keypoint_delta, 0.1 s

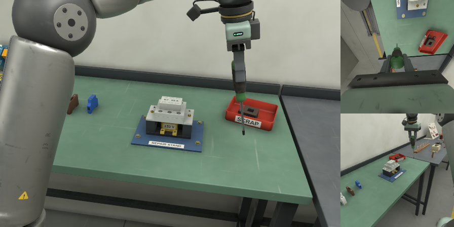R 168 282 624, 20 98 -3, 14 0 99, 31. Camera 535, 2 54 84, 100 -4 0

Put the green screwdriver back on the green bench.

R550525483512496505512496488
